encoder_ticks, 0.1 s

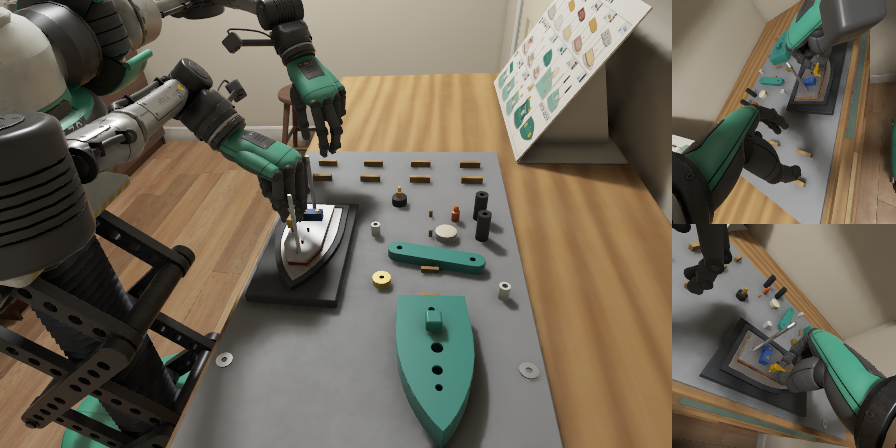R joints 102 19 -99 121 48 -101 104, 423 12 69, 11 -15 -98, 99 -8 13, 0, tips 16 38 125, 16 57 126, 6 45 63, -10 43 56, -22 42 51. L joints 104 83 -96 129 91 -52 -1, 424 201 93, 0 -1 -100, -68 73 0, 62, tips 15 -8 125, 24 -85 126, 6 -85 126, -10 -41 66, -22 -39 60. Torso joints 230. Base. Camera 615 -492 442, -19 78 -60, 98 18 -9
3206,2263,918,3429,2599,893,3228,0,16,38,125,16,57,126,6,45,63,-10,43,56,-22,42,51,3233,2987,954,3518,3086,1452,2041,62,15,-8,125,24,-85,126,6,-85,126,-10,-41,66,-22,-39,60,230,0,0,2048

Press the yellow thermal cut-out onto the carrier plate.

3209,2273,917,3431,2603,919,3183,0,17,49,122,17,47,123,6,45,63,-10,43,56,-21,41,51,3233,2987,954,3518,3086,1452,2041,62,15,-8,125,24,-85,126,6,-85,126,-10,-41,66,-21,-39,59,230,0,0,2048
